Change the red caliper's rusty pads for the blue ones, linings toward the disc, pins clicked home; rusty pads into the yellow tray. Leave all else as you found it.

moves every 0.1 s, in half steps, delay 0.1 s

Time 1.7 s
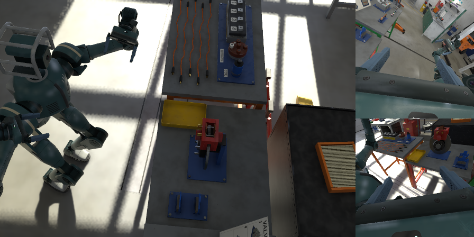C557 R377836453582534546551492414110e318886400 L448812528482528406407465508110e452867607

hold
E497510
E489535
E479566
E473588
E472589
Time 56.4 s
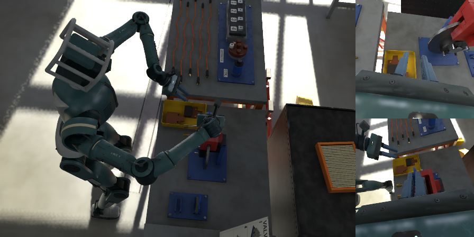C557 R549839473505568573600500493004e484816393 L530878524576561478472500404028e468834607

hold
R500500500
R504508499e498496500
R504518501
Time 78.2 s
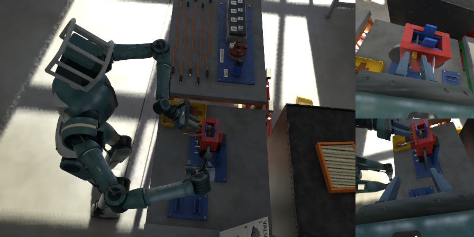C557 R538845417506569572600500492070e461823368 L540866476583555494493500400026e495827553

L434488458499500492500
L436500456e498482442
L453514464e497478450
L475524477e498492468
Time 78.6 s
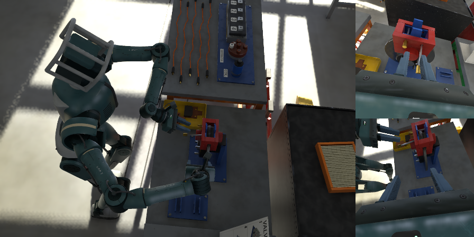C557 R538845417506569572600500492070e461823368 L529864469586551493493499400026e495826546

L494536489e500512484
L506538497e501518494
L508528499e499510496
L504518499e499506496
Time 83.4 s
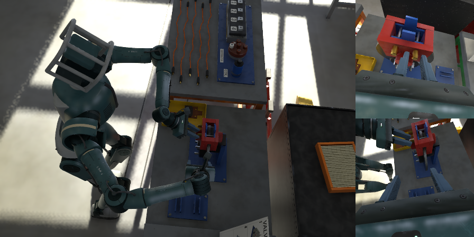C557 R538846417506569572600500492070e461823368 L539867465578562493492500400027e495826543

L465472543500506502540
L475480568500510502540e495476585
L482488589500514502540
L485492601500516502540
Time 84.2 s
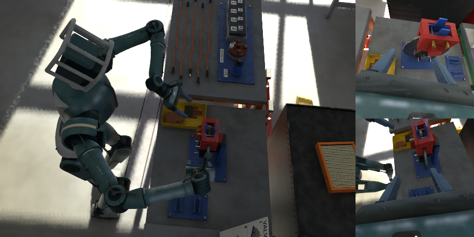C557 R538846417506569572600500492070e461823368 L530861497575563480474500403089e488821580

L487492597500514502500
L488492580502512502500
L493496555502508502500
L496498529500504500500
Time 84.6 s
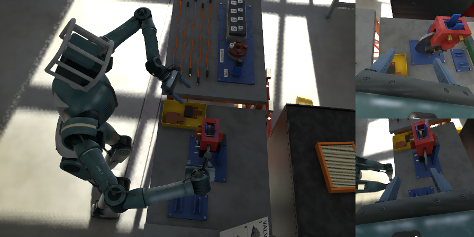C557 R538845417506569572600500492070e461823368 L527859515572564473465500406090e473822602

L500500512500502500500
hold
hold
hold
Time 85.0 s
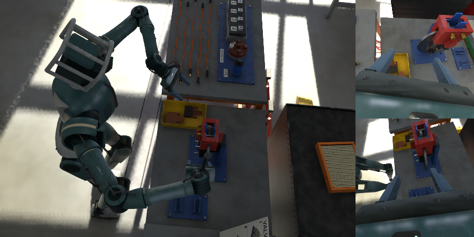C557 R538846417506569572600500492070e461823368 L527859518571564472463500407090e469823606

hold
hold
hold
hold
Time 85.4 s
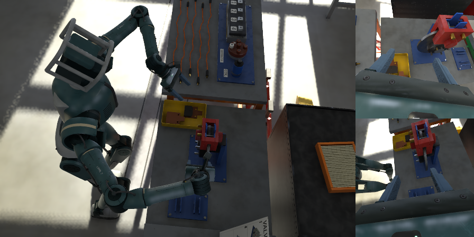C557 R538846417506569572600500492070e461823368 L527859517571564472463500407090e469823606

hold
hold
hold
hold
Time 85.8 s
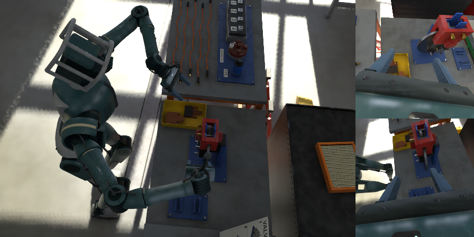C557 R538845417506569572600500492070e461823368 L527859517571564472463500407090e469823606

done
